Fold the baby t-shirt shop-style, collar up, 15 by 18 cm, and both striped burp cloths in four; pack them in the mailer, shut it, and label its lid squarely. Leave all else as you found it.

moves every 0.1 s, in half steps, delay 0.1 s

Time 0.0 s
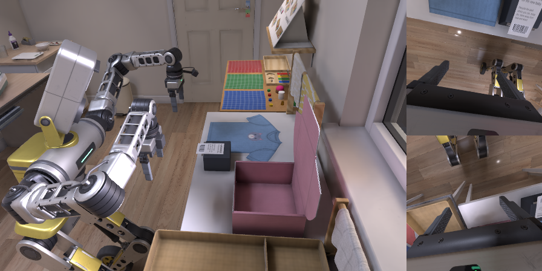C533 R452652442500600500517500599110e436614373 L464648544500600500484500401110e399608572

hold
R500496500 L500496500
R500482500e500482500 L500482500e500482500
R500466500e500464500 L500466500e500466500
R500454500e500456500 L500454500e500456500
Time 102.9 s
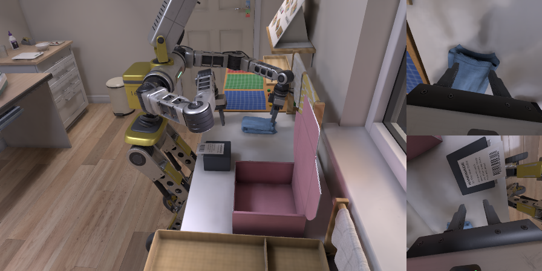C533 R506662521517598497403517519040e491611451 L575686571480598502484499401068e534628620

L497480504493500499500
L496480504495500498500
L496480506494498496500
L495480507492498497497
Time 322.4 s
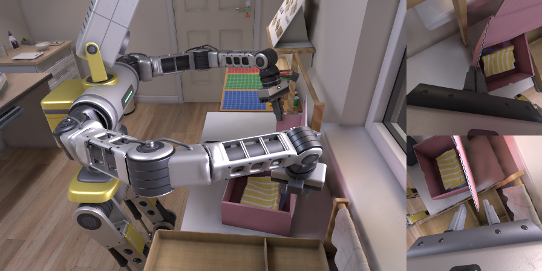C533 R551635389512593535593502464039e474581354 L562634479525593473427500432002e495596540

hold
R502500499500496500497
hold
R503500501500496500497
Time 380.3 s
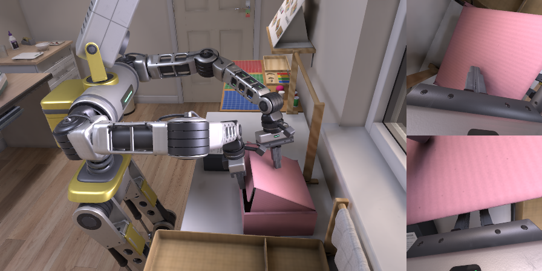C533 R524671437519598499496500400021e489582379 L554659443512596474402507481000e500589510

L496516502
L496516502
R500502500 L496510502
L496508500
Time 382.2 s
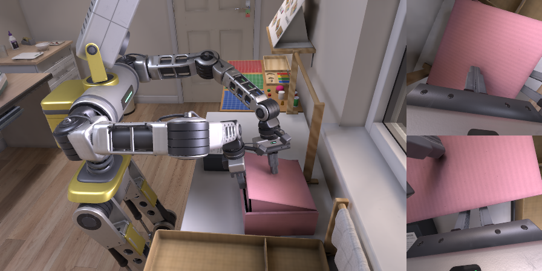C533 R524671437519598499496500400021e489582379 L552665444512596474402507481000e500591510

R494498501 L502502499499500503500
R493498499
R491498500 L504500498
R487498502
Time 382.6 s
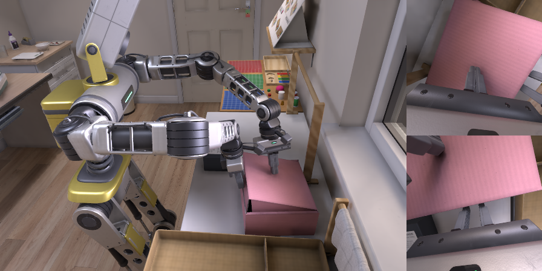C533 R523670437519598499496500400021e489582379 L552665444511596474402506481000e500592510

R489498501
R490496498 L501500497
R488496499
R489496501
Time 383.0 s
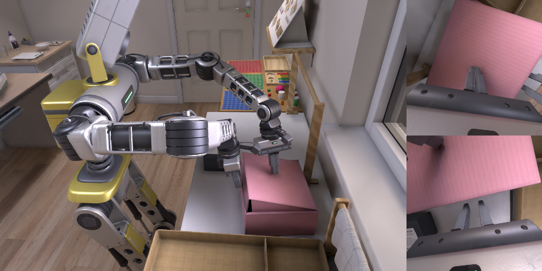C533 R520669437519598499496500400021e488581378 L552665443511596474402506481000e500592509

R489496501e499488503
R491494500 L500502500
R491494500
R491496500 L500504500
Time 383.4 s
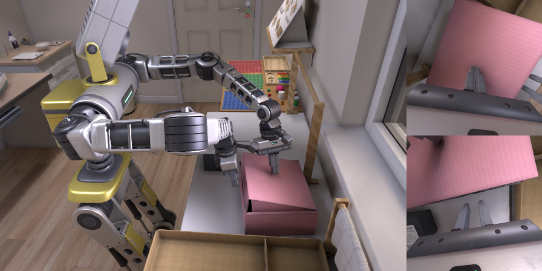C533 R518668437519598499496500400021e488579378 L552665443511596473402506481000e500592509

R491494500
R491492500 L500506500
R491494500
R491494500 L500506500
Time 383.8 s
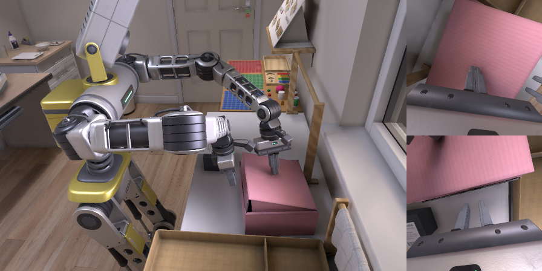C533 R515667437519598499496500400021e487578378 L552666443511596473402506481000e500592509

R494494501 L500506500
R496494500
L500506500
hold
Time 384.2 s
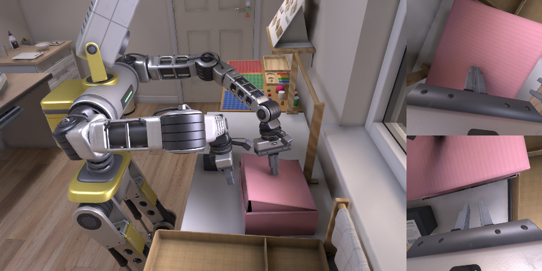C533 R514665437519598499496500400021e487577377 L552666443511596473402506481000e500592509

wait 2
L500506500
L500508500
L499510503
L499512503
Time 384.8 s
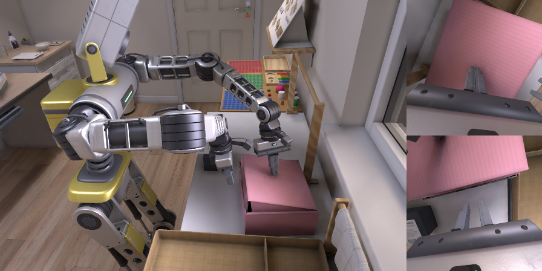C533 R514666437519598499496500400021e487577377 L552666443511596473402506481000e500592509

L501516502
L501516502501500497500
L501514502
L501514502
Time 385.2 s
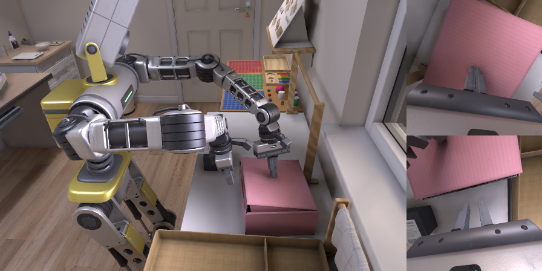C533 R514666437519598499496500400021e487577377 L551669443512596473402507481000e500594509

L501514502
L501514502
L501512502
L500510500
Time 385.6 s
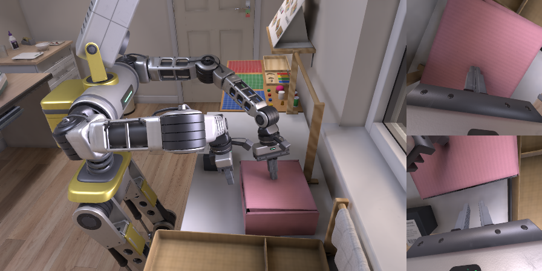C533 R514666437519598499496500400021e487577377 L551671443512596473402507481000e500595509

L500508500
hold
hold
hold
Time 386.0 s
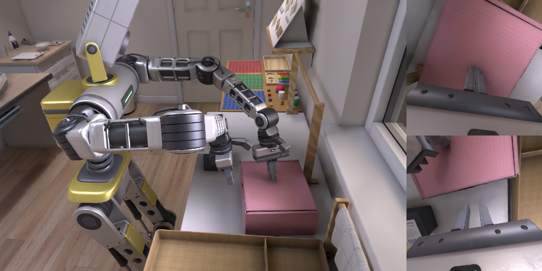C533 R514666437519598499496500400021e487577377 L551672443512596474402507481000e500596509

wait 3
L501504502
L501506502
L501508502
L500506500
L500506500
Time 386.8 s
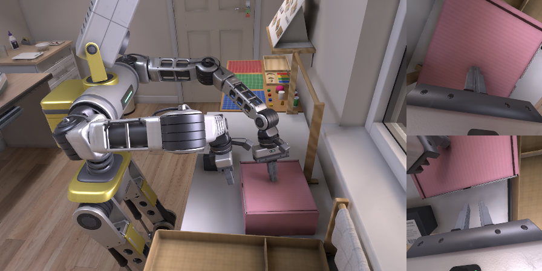C533 R514666437519598499496500400021e487577377 L551673443512596473402507481000e500596509

L501506502
hold
hold
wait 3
L500488500
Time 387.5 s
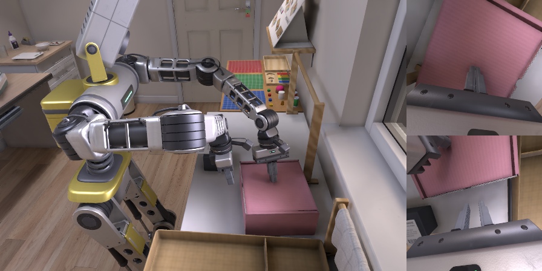C533 R514666437519598499496500400021e487577377 L551674443512596473402507481000e500597509

L501474502
L500460500
L500456500501500497500e499464507
L500462509508502489500
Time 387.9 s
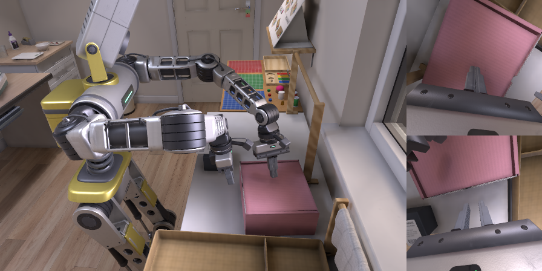C533 R514665437519598499496500400021e487577377 L551666444513596474402508481000e500591510

L495474521514504479507
L488482535517504476500
L483482547517504476500
L476484559515504477500e488448544
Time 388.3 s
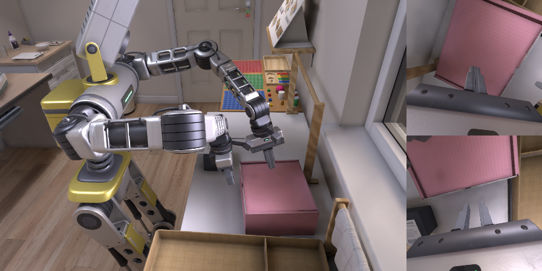C533 R514666437519598499496500400021e487577377 L550662449527595483404524485000e499583513

L472488565514504475508e488466553
L470490569516504474500e488476555
L469490567517504476503e488486555
L469492567517504476500e488496553
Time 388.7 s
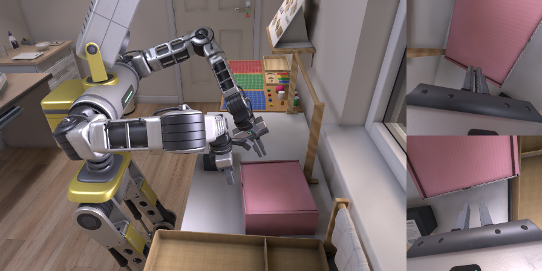C533 R514666437519598499496500400021e487577377 L543659464544589493410544492008e497574524

L470496564517504476500e488506553
L474496560512504474500e488516555
L477498556504504473503e485530564
L477498556501504470500e480538572
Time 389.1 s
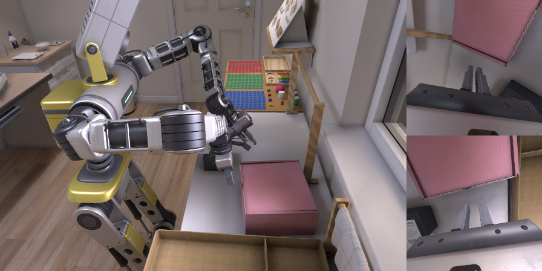C533 R514666437519598499496500400021e487577377 L537658478561579499421561500011e494575537

L477498556500506469500e474550573
L477500556498506470500e464558581
L477500556499506471503e454568581
Re500500500 L476500555499506471500e445568577
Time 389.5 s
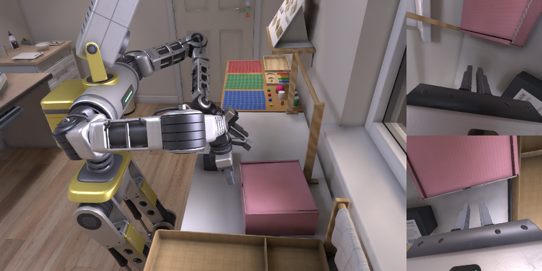C533 R514666437519598499496500400021e487577377 L531658492579562496438579502014e485590558

L472500552498506470500e436564573
L467500546498506470500e432562561
L464502540500506469503e433558549
L458502532500504469500e442546540
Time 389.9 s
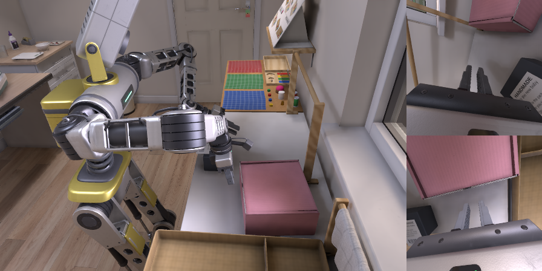C533 R514666437519598499496500400021e487577377 L525658501589545492455589503017e474600569

L453502526498504470500e446544527
L444506522496502470500e451542522
L435512522497502472500e452544515
L429514520497500472500e454546510
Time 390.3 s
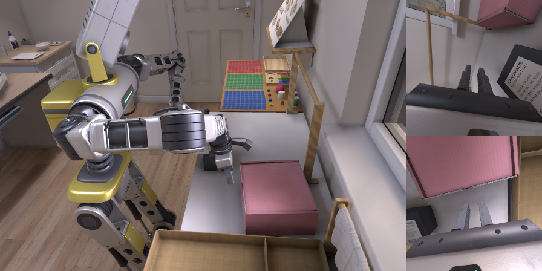C533 R514666437519598499496500400021e487577377 L511660508597522489478598502017e459612577

L428516516497500472503e462548501
L428520512497502477500e464546496
L427524505497502481500e462546496
L426524495498500487500e465552488
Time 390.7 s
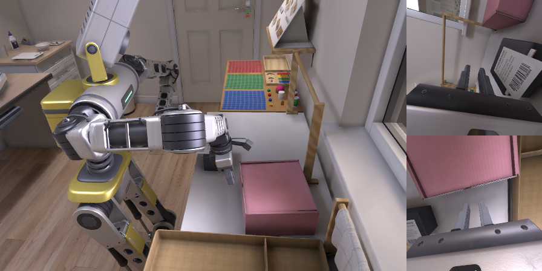C533 R514666437519598499496500400021e487577377 L497663511599506489494600501020e452620577

L425528484499500494500e467556483
L436536483500500496500e474552479
L452544488e476546479
L470550495499500498500e475538481
